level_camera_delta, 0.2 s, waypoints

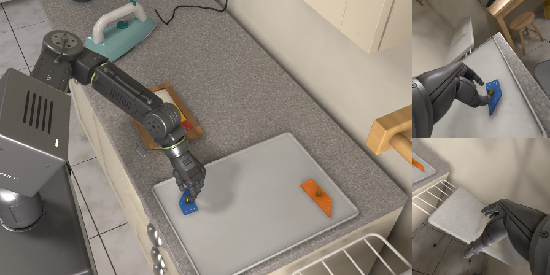R 221 753 261, 0 100 0, 93 0 37, 81, tips 13 -10 103, 18 89 104, 3 90 105, -11 90 102, -24 88 86. L -46 976 716, 0 100 0, -67 -1 74, 16, tips 12 -19 105, 13 -59 105, 6 -37 62, -8 -34 56, -18 -33 50. Base. Camera 1937, 0 73 68, 100 0 0

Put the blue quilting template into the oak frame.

R499500500500500500500 L500501496499501500501t500500500i500500500m500500500r500500499l500500500 B500500500
